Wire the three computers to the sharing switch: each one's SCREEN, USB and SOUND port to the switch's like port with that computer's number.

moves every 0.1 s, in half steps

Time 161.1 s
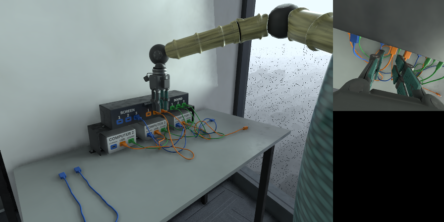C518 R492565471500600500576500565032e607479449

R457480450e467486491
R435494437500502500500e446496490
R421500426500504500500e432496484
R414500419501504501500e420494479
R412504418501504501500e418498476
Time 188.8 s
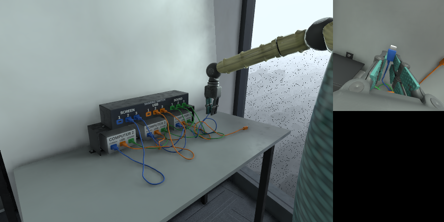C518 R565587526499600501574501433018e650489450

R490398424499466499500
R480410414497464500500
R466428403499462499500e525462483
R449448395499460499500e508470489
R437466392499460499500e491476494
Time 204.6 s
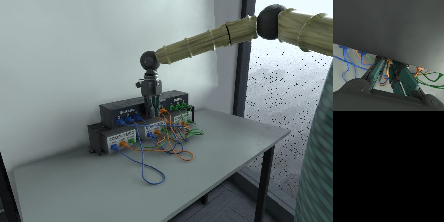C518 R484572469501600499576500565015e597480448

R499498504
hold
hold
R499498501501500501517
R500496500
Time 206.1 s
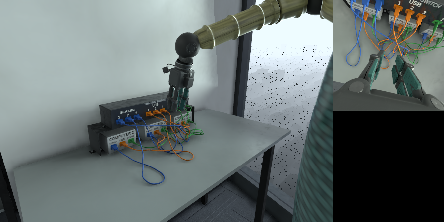C518 R512555441484597519576500565032e633461443

R552484450509500508500e558484486
R535488464504500504500e538490489
R517496483501500501500
hold
hold
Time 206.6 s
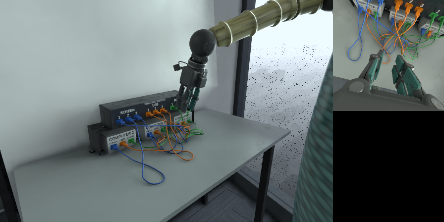C518 R519553435480595522576501565032e643458441

hold
R499500499500500500540
R499500499500500500540
R500500500501500499540
R500500500501500499540
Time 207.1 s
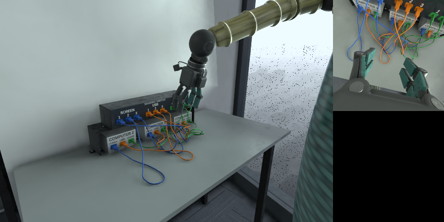C518 R519553435481595523576500565078e642458440

R499500499500500500538
hold
hold
hold
hold
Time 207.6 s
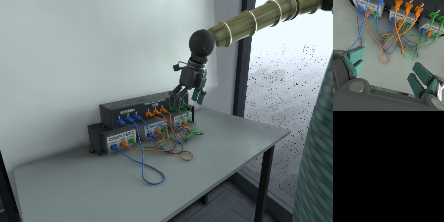C518 R519553435481595523576500565112e642458441

hold
hold
hold
hold
hold
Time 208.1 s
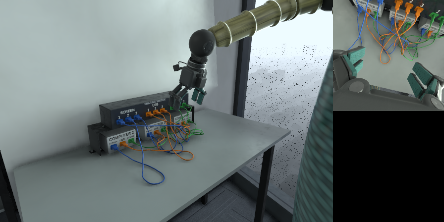C518 R519553435481595523576500565112e642458441

done
